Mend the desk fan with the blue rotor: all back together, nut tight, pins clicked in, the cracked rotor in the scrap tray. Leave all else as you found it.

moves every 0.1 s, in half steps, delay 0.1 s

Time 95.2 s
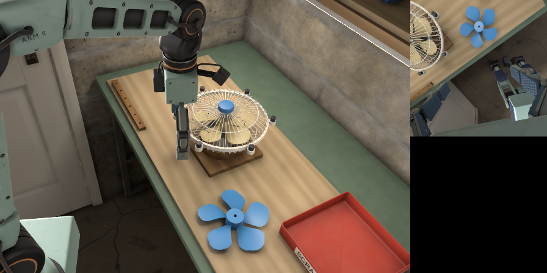C545 R489647401500600500513500401138e432554338

hold
B501501501
B502505504
B504510508
B507515513
B509520517
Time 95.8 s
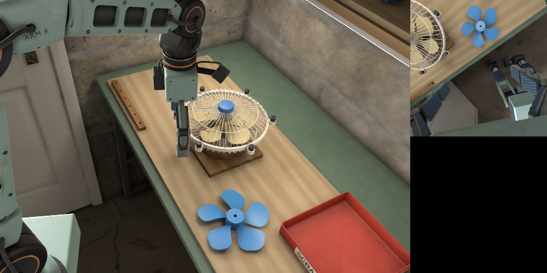C545 R488647404500600500514500401138e432554340

B511524520
B512527523
B514531526
B515534528
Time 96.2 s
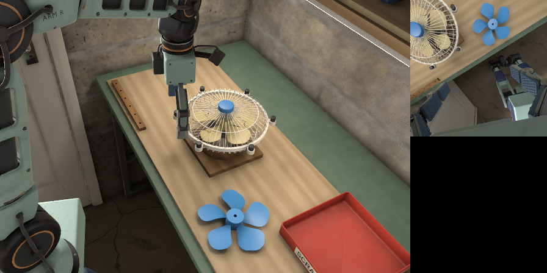C545 R486647418500600500520500402138e434554351

B516536530
B516537531
B516537531
B516537531
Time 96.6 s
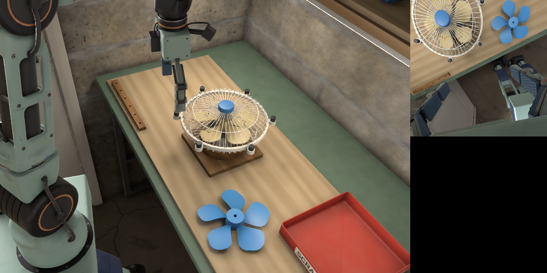C545 R482647441500600500528500404138e436554370

B516537531
B516536530
B515533528
B514531526
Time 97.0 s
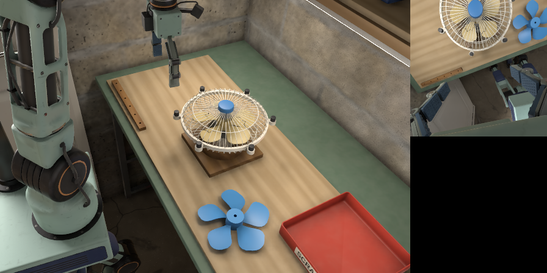C545 R475647464500600500537500407138e436554388

B512528524
B511524521
B509519517
B507515513
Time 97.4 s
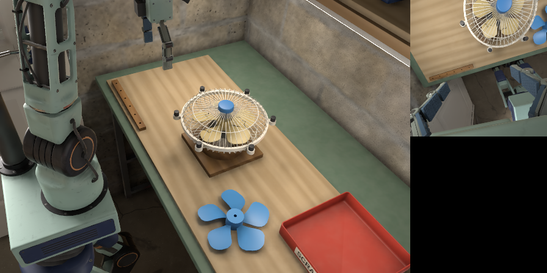C545 R469647481500600500544500410138e435554403

B504511508
B502506504
hold
hold
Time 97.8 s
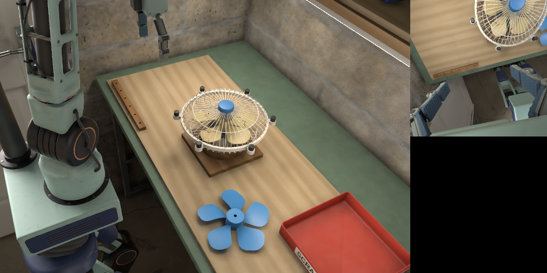C545 R466647488500600500546500411138e434554409

R514504490500498500460
R528510478500496500460
R548518460500490500460
R563522445500484500460
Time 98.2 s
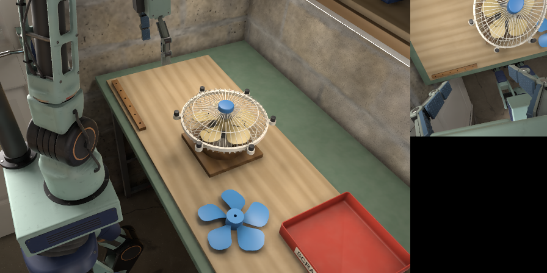C545 R468648485500600500548500412127e434554408

R569528433500480500460
R569532427500478500460
R563534423500478500460
R559536421500478498460
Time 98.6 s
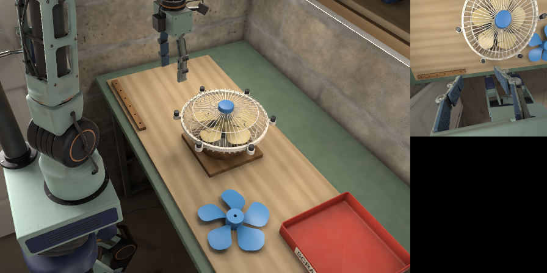C545 R482654471500600500559500420070e435553404

R555540419500476498500
R549542420498476498500
R543548420498478500500
R537556422500478500500
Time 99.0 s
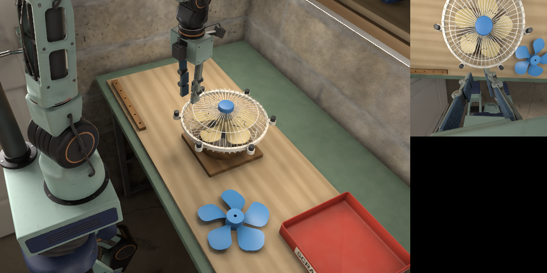C545 R494662454500600500572500431030e436553401

R529564430500478498500
R521568440498480498500
R512558464498486498500
R506542484500492498500
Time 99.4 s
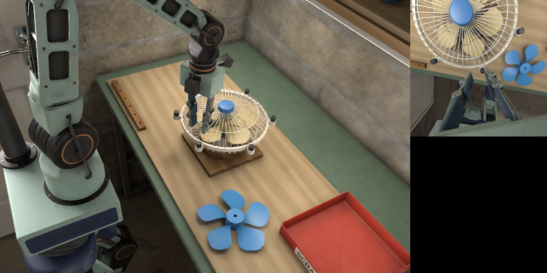C545 R500676438500600500582501443030e440553402

R502522496500496500500
hold
hold
hold
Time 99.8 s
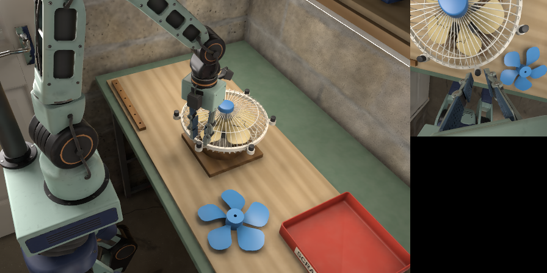C545 R501682436500600500585501447030e442554404

hold
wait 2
R500500502
hold
hold
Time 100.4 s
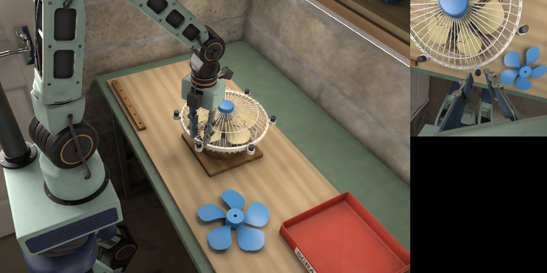C545 R501681437500600500585500447030e442554404

hold
R498512498
R496526498
R496532500
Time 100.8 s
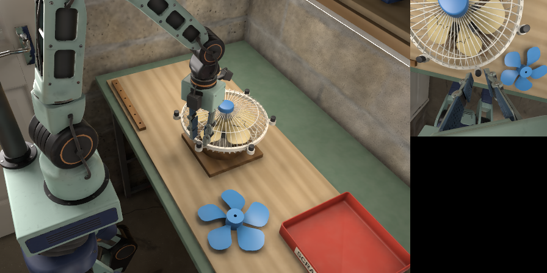C545 R501683437500600500585500447030e443554405

R498530500
R500518500
hold
hold
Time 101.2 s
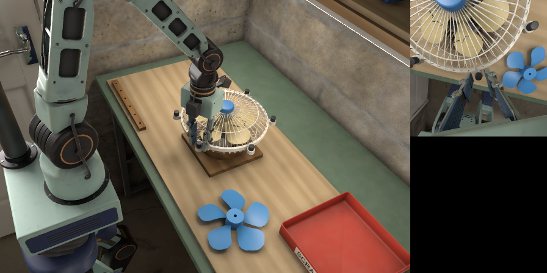C545 R500688437500600500585500447030e446555407

R500500500500500500470
R500500500
hold
hold
hold
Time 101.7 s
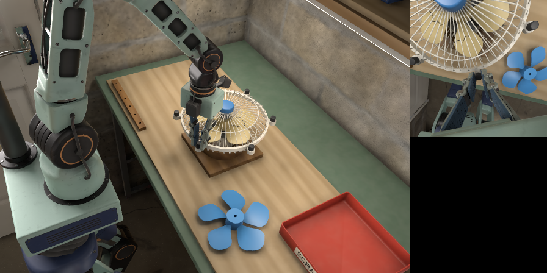C545 R500688437500600500585500447015e446555407

hold
hold
hold
R500490500500452500500
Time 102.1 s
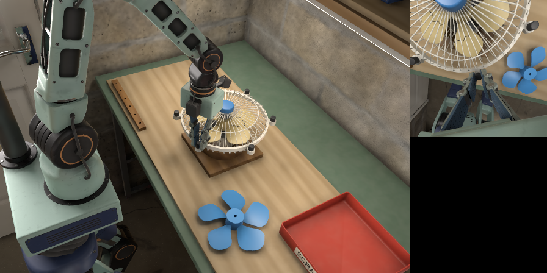C545 R500688437500600500585500447014e446555407

R500482500500422498500
R500478500500482498500
R498476498500564500500
R498480498500604502500
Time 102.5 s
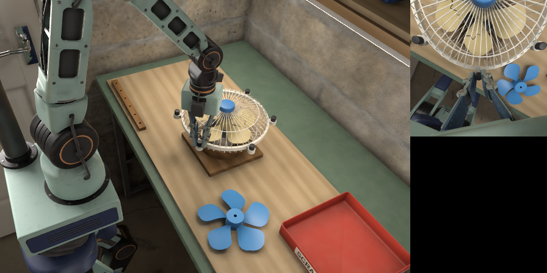C545 R501687437501600500596499471014e445555406

R498482496500598502500
R500492500500522500500
R500498500500446500500
R500498500500442500500
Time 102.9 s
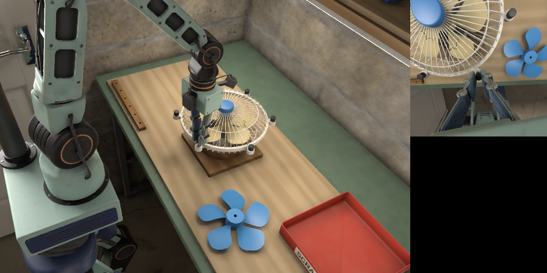C545 R500684437500600500568500427014e443554405

R500500500500476500500
hold
R500500500
R500496500
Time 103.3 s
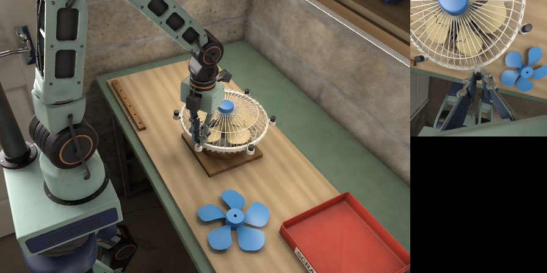C545 R500684437500600500585500447014e443554405

R500482500
R496466502
R482454518
R464454538
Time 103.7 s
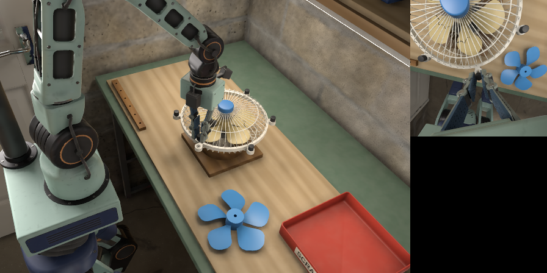C545 R500680437500600500585500447014e441554403

R445470559
R431490573
R425502581
R427508581
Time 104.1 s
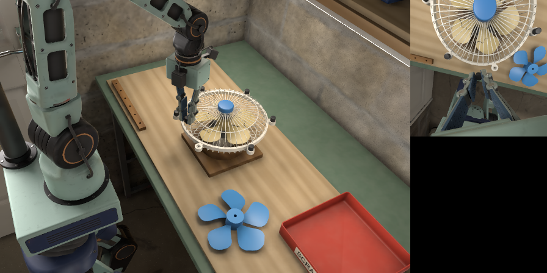C545 R491673446500600500585500447014e435553400

R427514581
R427518579
R427526579
R429532577
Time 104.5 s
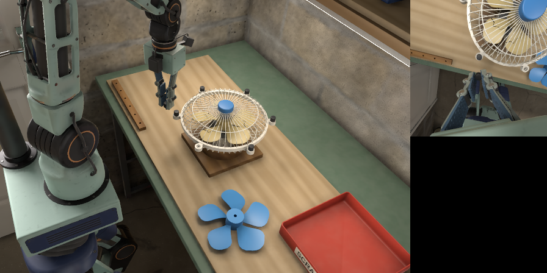C545 R474676466500600500585499447014e436554406

R433544573
R437554569e505520572
R445568561
R452580552
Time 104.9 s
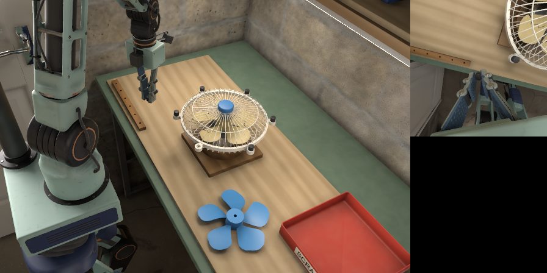C545 R459685482500600499585500447014e438557420

R466592538
R478592526
R488576512
R498550504
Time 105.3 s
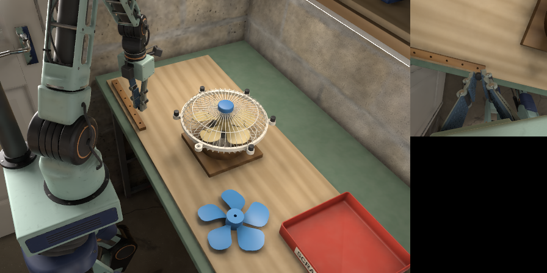C545 R451704491500600500585500447014e440565438

R500524500
hold
R500500498
hold
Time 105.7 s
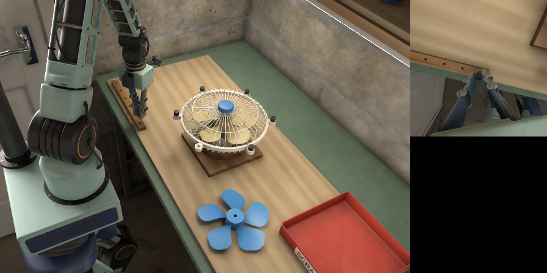C545 R451711492500600500585500447014e441568442

hold
hold
R500502500
R500506498
R500508496
